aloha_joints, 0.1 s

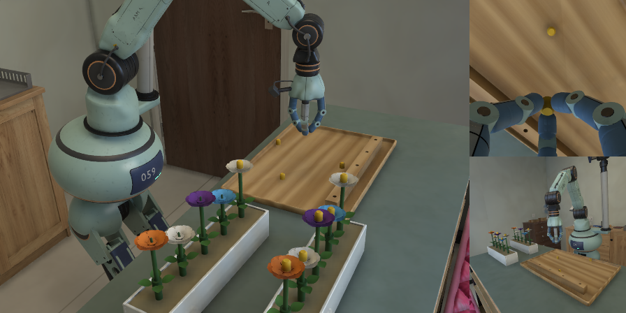R joints -16 25 96 -2 52 -90, 484 141 150, 0 1 -100, -29 96 1, 10, tips 0 -13 146, 11 6 146, -12 6 147. Torso joints 274. Base. Camera 918 -985 699, -44 77 -46, 87 48 -3
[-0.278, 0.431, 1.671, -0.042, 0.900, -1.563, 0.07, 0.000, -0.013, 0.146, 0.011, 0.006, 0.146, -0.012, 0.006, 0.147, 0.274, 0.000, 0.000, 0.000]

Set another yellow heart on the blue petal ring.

[-0.186, 0.368, 1.701, -0.032, 0.933, -1.678, 0.00, 0.000, -0.010, 0.145, 0.006, 0.004, 0.144, -0.006, 0.004, 0.144, 0.274, 0.000, 0.000, 0.000]
